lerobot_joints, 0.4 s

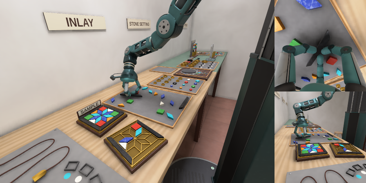R joints 26 30 41 35 -91 59, 469 -124 15, -1 0 -100, -2 -100 0, 14, tips 0 -20 137, 10 6 138, -12 7 134. Torso joints 811. Base. Camera 226 534 352, 27 -87 -41, -96 -27 -5
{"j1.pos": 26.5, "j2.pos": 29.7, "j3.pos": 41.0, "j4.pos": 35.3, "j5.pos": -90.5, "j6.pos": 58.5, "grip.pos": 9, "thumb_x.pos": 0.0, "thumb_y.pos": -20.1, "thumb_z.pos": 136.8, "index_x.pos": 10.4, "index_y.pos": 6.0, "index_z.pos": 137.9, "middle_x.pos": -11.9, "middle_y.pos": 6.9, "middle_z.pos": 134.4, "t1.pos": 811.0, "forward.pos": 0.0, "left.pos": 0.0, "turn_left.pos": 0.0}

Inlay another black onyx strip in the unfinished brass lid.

{"j1.pos": 21.4, "j2.pos": 19.7, "j3.pos": 63.9, "j4.pos": 36.3, "j5.pos": -101.8, "j6.pos": 66.7, "grip.pos": 0, "thumb_x.pos": 0.0, "thumb_y.pos": -14.7, "thumb_z.pos": 134.1, "index_x.pos": 2.6, "index_y.pos": 2.1, "index_z.pos": 131.7, "middle_x.pos": -9.4, "middle_y.pos": 4.9, "middle_z.pos": 132.2, "t1.pos": 811.1, "forward.pos": -0.2, "left.pos": 0.0, "turn_left.pos": 0.0}
